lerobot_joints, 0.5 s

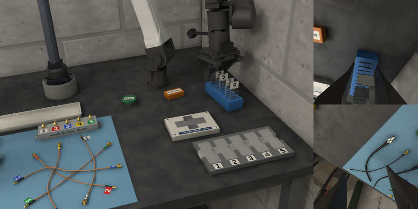R joints 7 -11 117 51 91 -45, 347 -301 114, 37 2 -93, -73 63 -28, 75. L joints -48 -18 134 58 85 -42, 169 443 55, 14 2 -99, -11 99 0, 42. Camera 1048 56 520, -84 20 -50, 26 96 -6
{"right_j1.pos": 6.6, "right_j2.pos": -10.7, "right_j3.pos": 117.4, "right_j4.pos": 51.5, "right_j5.pos": 91.1, "right_j6.pos": -45.0, "right_grip.pos": 100, "left_j1.pos": -48.3, "left_j2.pos": -18.1, "left_j3.pos": 134.0, "left_j4.pos": 57.9, "left_j5.pos": 84.8, "left_j6.pos": -41.8, "left_grip.pos": 56}

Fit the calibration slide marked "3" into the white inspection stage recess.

{"right_j1.pos": 6.6, "right_j2.pos": -10.7, "right_j3.pos": 117.4, "right_j4.pos": 51.5, "right_j5.pos": 91.1, "right_j6.pos": -45.0, "right_grip.pos": 100, "left_j1.pos": -48.8, "left_j2.pos": -17.3, "left_j3.pos": 134.4, "left_j4.pos": 57.3, "left_j5.pos": 84.5, "left_j6.pos": -42.2, "left_grip.pos": 51}
